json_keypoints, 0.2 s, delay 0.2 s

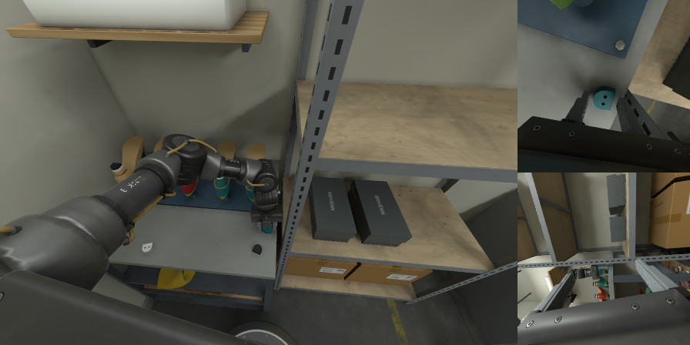R 75 -215 -26, 99 9 10, 11 -11 -99, 110. L 508 75 22, 0 -6 -100, 22 -97 6, 48. Base. Camera 128 19 744, 67 16 -73, 23 -97 0
{"right": {"points": [-43.7, -226.4, -38.0, 67.8, -207.8, 38.5, 82.5, -222.5, -89.8]}, "left": {"points": [508.0, 82.3, 142.3, 515.7, 42.2, 24.4, 501.0, 108.8, 20.6]}, "base": [0.0, 0.0, 0.000]}

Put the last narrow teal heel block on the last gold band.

{"left": {"points": [506.8, 83.4, 133.2, 514.0, 49.7, 15.2, 502.8, 102.1, 11.8]}}
